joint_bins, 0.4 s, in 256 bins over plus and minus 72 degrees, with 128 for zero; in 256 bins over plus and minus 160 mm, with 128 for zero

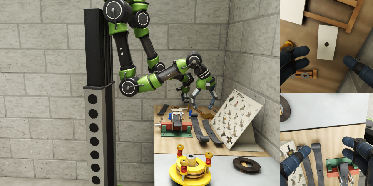R joints 2 5 117 7 -85 170, 518 -225 1119, -6 -1 -100, -98 -17 6, 55, tips 0 -36 146, 12 36 147, -12 35 147. L joints 44 20 60 -40 -68 -100, 409 627 905, 0 0 -100, -38 93 0, 55, tips 0 36 136, 12 -35 137, -12 -36 138. Torso joints 830. Base. Camera 451 -1339 1435, -22 95 -23, 97 22 1

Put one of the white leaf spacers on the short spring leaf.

128 128 128 128 128 128 110 128 128 128 128 128 128 128 128 128 128 130 122 127 131 131 95 128 128 124 128 131 122 128 130 122 128 128 128 128
